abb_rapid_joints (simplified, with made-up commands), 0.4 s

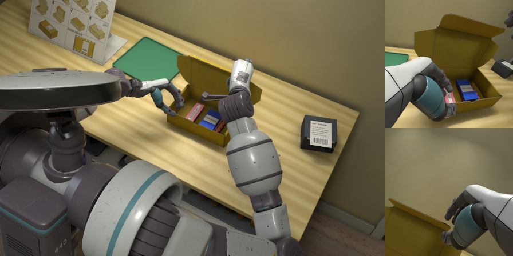R joints 45 36 -32 121 12 -56 48, 740 -97 1104, 55 28 -79, 81 7 58, 29, tips 21 34 153, 30 83 155, 6 83 155. L joints 33 41 -31 112 51 -47 53, 653 91 922, 0 -71 -71, -100 -1 0, 28, tips 21 -34 153, 30 -82 154, 6 -82 155. Torso joints 531. Base. Camera -307 -491 2206, 55 29 -78, 50 -87 3
T_ROB_R: MoveAbsJ [44.6,35.8,-32.4,121.2,11.8,-56.3,48.1], v10, fine, tool0;
T_ROB_R: g_MoveTo 28.6;
T_ROB_R: Set_thumb [21.2,33.6,153.0];
T_ROB_R: Set_index [30.1,82.5,154.6];
T_ROB_R: Set_middle [5.6,82.6,154.8];
T_ROB_L: MoveAbsJ [32.8,41.0,-31.0,111.7,50.6,-46.8,52.6], v10, fine, tool0;
T_ROB_L: g_MoveTo 27.8;
T_ROB_L: Set_thumb [21.4,-33.8,153.2];
T_ROB_L: Set_index [29.7,-82.1,154.4];
T_ROB_L: Set_middle [5.8,-81.9,154.8];
Set_torso [531.1];
Set_base [0.0,0.0,0.0];

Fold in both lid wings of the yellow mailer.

T_ROB_R: MoveAbsJ [49.7,48.0,-33.2,111.7,49.8,-43.6,36.1], v200, fine, tool0;
T_ROB_R: g_MoveTo 28.8;
T_ROB_R: Set_thumb [21.1,33.2,153.1];
T_ROB_R: Set_index [30.1,82.6,154.6];
T_ROB_R: Set_middle [5.6,82.5,154.9];
T_ROB_L: MoveAbsJ [35.7,45.2,-29.1,108.5,63.2,-44.0,47.3], v200, fine, tool0;
T_ROB_L: Set_thumb [21.5,-33.5,153.2];
T_ROB_L: Set_index [30.5,-82.0,154.4];
T_ROB_L: Set_middle [5.8,-82.0,154.8];
